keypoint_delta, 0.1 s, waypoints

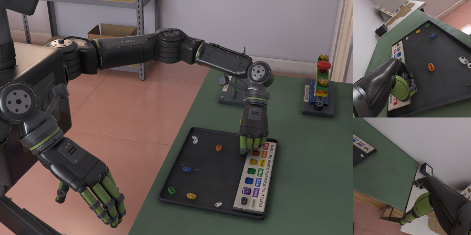R -152 577 657, 0 100 0, 94 0 -33, 96, tips 15 -12 123, 21 106 124, 4 106 125, -13 107 122, -28 104 102. L 189 788 1119, -8 100 -1, 17 3 99, 0, tips 18 -39 107, 19 -53 108, 7 -45 63, -10 -43 56, -22 -42 51. Base. Camera 789, 0 52 86, 100 0 0

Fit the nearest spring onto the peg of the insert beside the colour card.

R500500499500499501500500501 L499500500t501495497i500504498m500500500r500500500l500500500 B500500500
